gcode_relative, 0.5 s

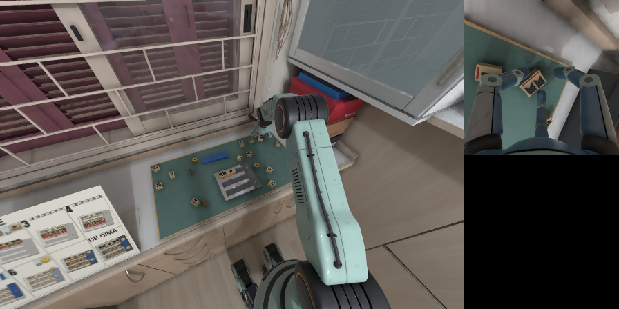R 649 -279 48, 38 -27 -88, -13 -96 24, 46, tips 0 -31 147, 27 16 147, -27 15 146. Base. Camera 50 179 685, 60 -26 -75, -40 -92 0

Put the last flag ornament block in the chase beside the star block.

G91 G1 X0.3 Y-0.3 Z-4.4 A0.0 B0.0 C0.0 S39.9
M100 (thumb) 0.0 6.1 0.0
M100 (index) -5.0 -2.9 0.1
M100 (middle) 5.2 -2.0 0.1
